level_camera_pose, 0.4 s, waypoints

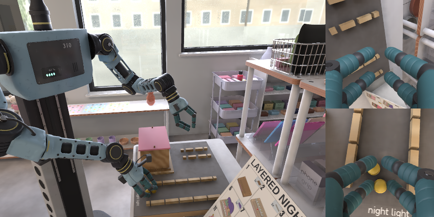R -59 582 600, 56 82 11, 21 -1 -98, 5, tips 19 -11 131, 19 10 130, -19 17 132, -19 -15 132. L 113 435 817, 51 83 -23, 84 -54 -8, 11, tips 19 13 131, 19 -14 131, -19 -14 131, -19 14 131. Base. Camera 637, -1 39 92, 100 2 0
R485646400556582511521499402005t500500500i500500500m500500500r500500500 L528609454551583477584446492011t500500500i500500500m500500500r500500500 B500500500

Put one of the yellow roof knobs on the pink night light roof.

R485644400556582512521500402009t500498501i500503501m500492499r500502498 B500500499
